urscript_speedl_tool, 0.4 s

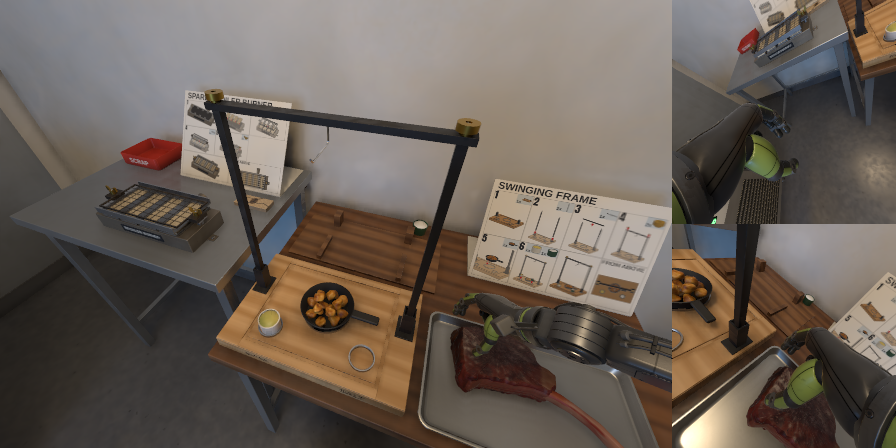R 285 568 314, -25 97 2, -5 -3 100, 76, tips 15 1 125, 24 92 125, 7 92 125, -10 40 66, -21 39 60. L -578 412 74, 1 100 -1, 9 -1 -100, 42, tips 15 -18 124, 24 -75 125, 7 -76 125, -10 -40 66, -22 -39 60. Base. Head 0 41. Camera 1436, 0 65 76, 100 0 0

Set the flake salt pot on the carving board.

speedl(in_tool([-0.126, 0.202, -0.005, -0.08, -0.18, 0.32]), a=5) # right
rq_move(53) # right
set_thumb([0.000, 0.000, 0.000]) # right
set_index([0.000, 0.000, 0.000]) # right
set_middle([0.000, 0.000, 0.000]) # right
set_ring([0.000, 0.000, 0.000]) # right
set_little([0.000, 0.000, 0.000]) # right
speedl(in_tool([0.001, -0.001, 0.000, 0.00, 0.00, 0.00]), a=5) # left
rq_move(142) # left
set_thumb([0.000, 0.000, 0.000]) # left
set_index([0.000, 0.000, 0.000]) # left
set_middle([0.000, 0.000, 0.000]) # left
set_ring([0.000, 0.000, 0.000]) # left
set_little([0.000, 0.000, 0.000]) # left
set_base([0.000, 0.000, 0.000])
set_head([0.00, 0.00])
